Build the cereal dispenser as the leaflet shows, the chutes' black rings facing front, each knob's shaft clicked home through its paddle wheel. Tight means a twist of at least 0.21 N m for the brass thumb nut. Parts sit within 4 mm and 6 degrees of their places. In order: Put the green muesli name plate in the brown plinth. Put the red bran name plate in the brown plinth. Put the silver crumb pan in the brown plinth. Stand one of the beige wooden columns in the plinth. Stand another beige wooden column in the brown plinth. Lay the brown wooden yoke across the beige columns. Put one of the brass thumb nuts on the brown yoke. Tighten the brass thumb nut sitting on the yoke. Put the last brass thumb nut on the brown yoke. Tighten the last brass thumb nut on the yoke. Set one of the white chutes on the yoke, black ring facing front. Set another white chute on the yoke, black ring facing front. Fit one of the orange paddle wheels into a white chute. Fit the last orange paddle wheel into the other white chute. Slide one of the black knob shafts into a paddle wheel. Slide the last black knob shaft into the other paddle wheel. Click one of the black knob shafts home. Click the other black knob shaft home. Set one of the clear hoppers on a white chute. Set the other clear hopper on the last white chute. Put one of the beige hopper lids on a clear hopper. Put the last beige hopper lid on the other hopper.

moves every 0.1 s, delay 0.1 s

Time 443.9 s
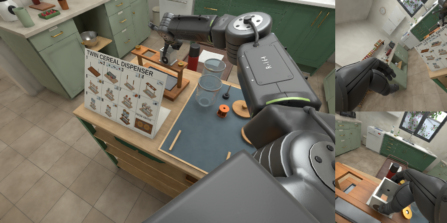C552 R502602422475595518557499582059t513503605i520574605m506574606r491536547l481535543e548546337 L360544295490593536500536407016t513475605i520447605m505446606r492466555l482467550e378538189 E467552

Rt500495500i500506500m500506500r500500501l500500501
Rt500496500r500498505l501498505
Rt500498500m499503499r500499504l500499504
Rr500499505l501498503
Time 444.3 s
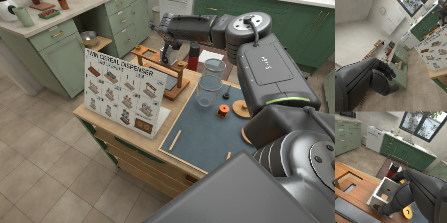C552 R502602422475595518557499582069t513498605i520580605m506580606r491535550l482534545e548546337 L360544295490593536500536407016t513475605i520447605m505446606r492466555l482467550e378538189 E467552

Rt500501500r500499504l501499502
Rr500499504l501499502
Rr500500502
Rl500500501
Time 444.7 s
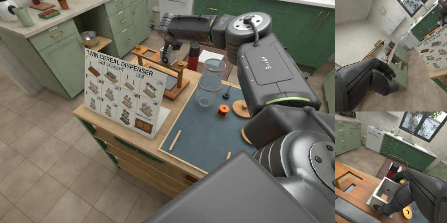C552 R502602422475595518558499582068t513499605i520580605m505580605r491534555l482532549e548546337 L360544295490593536500536407016t513475605i520447605m505446606r492466555l482467550e378538189 E467552

hold
Rl500500501
Rl500501501
R503493498
R506481495
R510471492500498500500e515484497
R513467489501493499500
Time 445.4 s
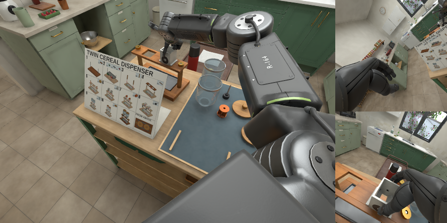C552 R503599422475595518557499582068t513499605i520580605m505580605r491534555l482533550e551543337 L360544295490593536500536407016t513475605i520447605m505446606r492466555l482467550e378538189 E467552

R514472487501487498500
R514481486501481497500
R514489486501478497500
R515493486501476496500
